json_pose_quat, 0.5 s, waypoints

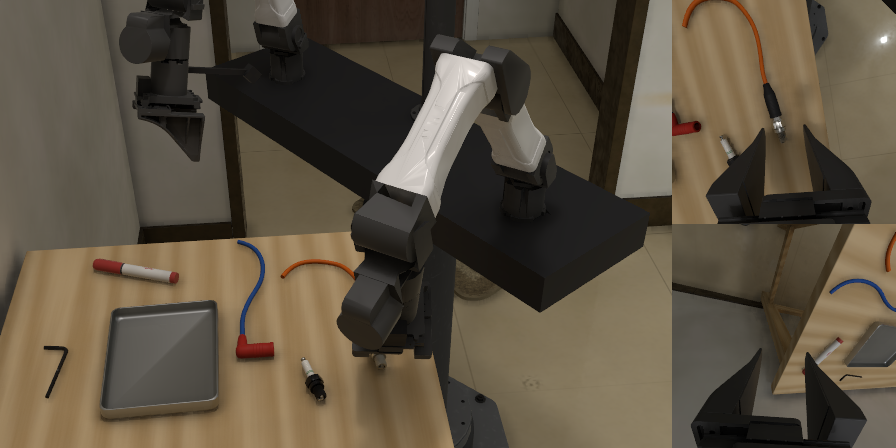R 394 -101 115, 30 17 -94, 35 90 27, 51. L 395 365 76, -16 -26 -95, -76 65 -5, 45. Camera 1035 1066 901, -51 -64 -58, -77 63 -2
{"right": {"position": [0.394, -0.101, 0.115], "rotation": [0.130, 0.198, 0.965, 0.113], "gripper": 0.051}, "left": {"position": [0.395, 0.365, 0.076], "rotation": [0.131, 0.410, -0.898, 0.087], "gripper": 0.045}}

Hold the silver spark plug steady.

{"right": {"position": [0.388, 0.044, 0.140], "rotation": [0.215, 0.340, 0.894, 0.197], "gripper": 0.042}, "left": {"position": [0.411, 0.370, 0.052], "rotation": [0.159, 0.474, -0.860, 0.099]}}
